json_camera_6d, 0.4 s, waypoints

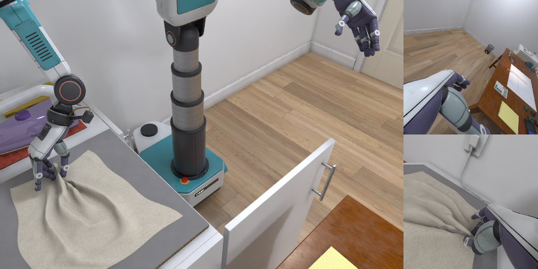R -363 102 833, 12 83 54, -72 45 -53, 28, tips 15 39 122, 21 104 119, 4 61 123, -12 56 119, -28 50 106. L 398 -241 839, -27 92 -27, -91 -34 -23, 93, tips 15 10 122, 21 -103 119, 4 -105 123, -13 -106 119, -28 -102 98. Camera 1491, 0 -73 -68
{"right": {"position": [-0.363, 0.102, 0.833], "rotation": [0.684, 0.331, -0.650, -0.720, 0.448, -0.530], "gripper": 0.028, "thumb": [0.015, 0.039, 0.122], "index": [0.021, 0.104, 0.119], "middle": [0.004, 0.061, 0.123], "ring": [-0.012, 0.056, 0.119], "little": [-0.028, 0.050, 0.106]}, "left": {"position": [0.398, -0.241, 0.839], "rotation": [0.304, -0.187, -0.934, -0.913, -0.336, -0.229], "gripper": 0.093, "thumb": [0.015, 0.010, 0.122], "index": [0.021, -0.103, 0.119], "middle": [0.004, -0.105, 0.123], "ring": [-0.013, -0.106, 0.119], "little": [-0.028, -0.102, 0.098]}}

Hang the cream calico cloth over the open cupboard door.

{"right": {"position": [-0.363, 0.098, 0.830], "rotation": [0.682, 0.327, -0.654, -0.720, 0.453, -0.525], "gripper": 0.023, "thumb": [0.015, 0.045, 0.122], "index": [0.021, 0.104, 0.119], "middle": [0.004, 0.061, 0.123], "ring": [-0.012, 0.056, 0.119], "little": [-0.028, 0.051, 0.106]}, "left": {"position": [0.398, -0.241, 0.839], "rotation": [0.304, -0.187, -0.934, -0.913, -0.336, -0.230], "gripper": 0.093, "thumb": [0.015, 0.010, 0.122], "index": [0.021, -0.103, 0.119], "middle": [0.004, -0.105, 0.123], "ring": [-0.013, -0.106, 0.119], "little": [-0.028, -0.101, 0.098]}}
